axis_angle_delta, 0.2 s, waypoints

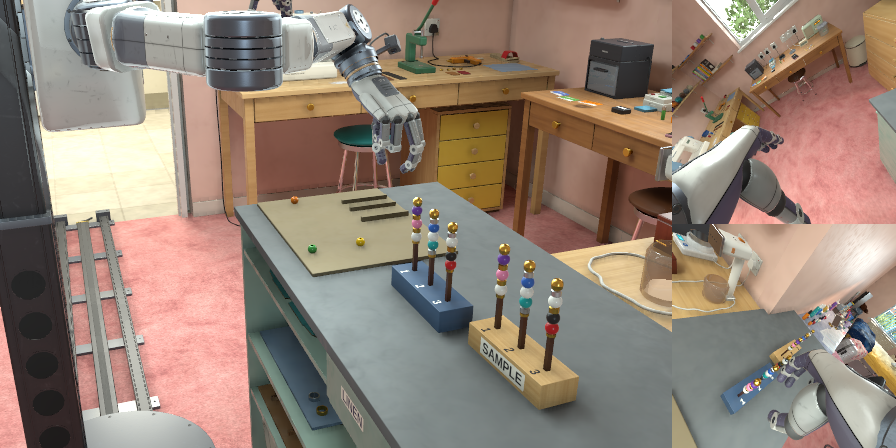R 484 -397 238, 0 0 -100, 40 -91 0, 40, tips 15 19 124, 24 74 126, 7 74 125, -10 40 66, -22 40 59. L 500 375 385, 0 0 -100, -96 -29 0, 96, tips 15 12 123, 21 -106 124, 4 -106 125, -13 -107 122, -28 -104 102. Base. Camera -22 -1452 591, 33 87 -37, 93 -36 0

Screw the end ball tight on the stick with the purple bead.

right position: -1.1 0.4 0.9; rotation: 0.00 -0.01 1.00 10.8; gripper: 4.0; thumb: 0.0 0.0 0.0; index: 0.0 0.0 0.0; middle: 0.0 0.0 0.0; ring: 0.0 0.0 0.0; little: 0.0 0.0 0.0
left position: 0.0 0.0 0.0
base: 0.0 0.0 0.0
